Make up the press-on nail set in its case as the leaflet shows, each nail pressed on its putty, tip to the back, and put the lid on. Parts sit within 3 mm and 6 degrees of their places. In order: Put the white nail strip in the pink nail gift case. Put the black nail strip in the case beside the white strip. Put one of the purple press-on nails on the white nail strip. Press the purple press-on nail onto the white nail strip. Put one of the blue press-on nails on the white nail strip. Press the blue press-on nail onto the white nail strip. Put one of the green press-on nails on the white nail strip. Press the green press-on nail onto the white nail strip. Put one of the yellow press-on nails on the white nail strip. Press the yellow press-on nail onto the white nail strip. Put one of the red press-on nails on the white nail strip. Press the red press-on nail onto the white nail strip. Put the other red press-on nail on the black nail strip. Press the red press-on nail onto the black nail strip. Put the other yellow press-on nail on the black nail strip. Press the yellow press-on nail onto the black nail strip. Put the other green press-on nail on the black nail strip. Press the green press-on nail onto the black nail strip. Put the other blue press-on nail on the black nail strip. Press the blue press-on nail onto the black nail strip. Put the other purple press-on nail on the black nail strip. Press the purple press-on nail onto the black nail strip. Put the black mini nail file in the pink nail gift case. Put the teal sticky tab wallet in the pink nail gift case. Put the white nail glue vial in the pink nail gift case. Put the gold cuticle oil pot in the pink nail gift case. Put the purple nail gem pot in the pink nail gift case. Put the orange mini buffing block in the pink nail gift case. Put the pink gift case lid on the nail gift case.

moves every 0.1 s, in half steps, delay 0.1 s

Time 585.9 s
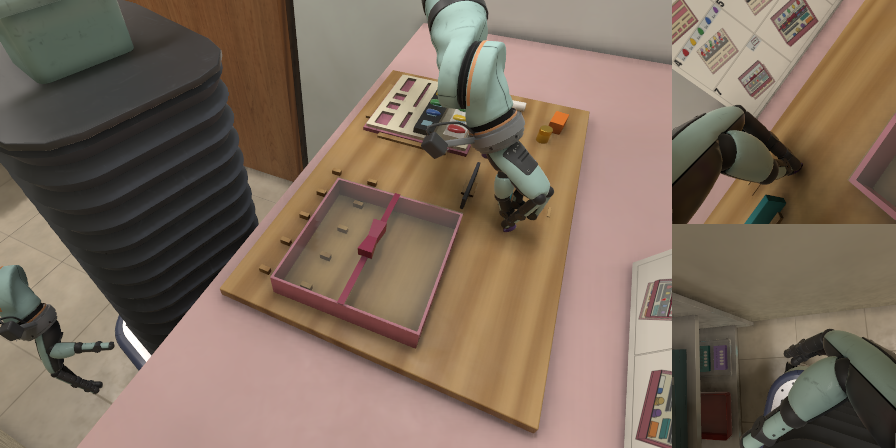C548 R398679326588547499457580458081t513490603i518589604m503590605e342575356 L559609347502600499420502560000t507461603i515463603m505463557e527539431

L498490500t507491497i501506497m500500503
L501484504t506501500i499497501m500500502
L510478516502504501500t506508502i498489503m500500502
L518474525503510503500t506508502m500500502
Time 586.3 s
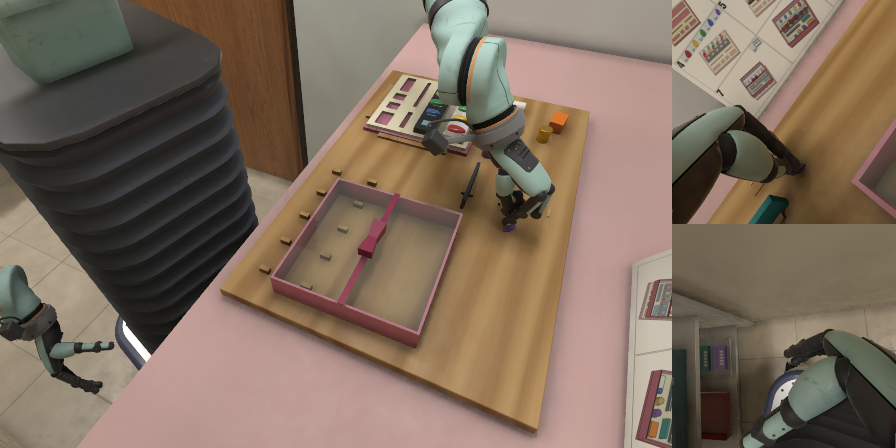C548 R398679326588547499457580458081t513490603i518589604m503590605e342575356 L560607348502600499421502561000t507461603i515463603m505463561e528537432

L513480520t505508502i499490503
hold
Lt505505501i500493502
Li500498500
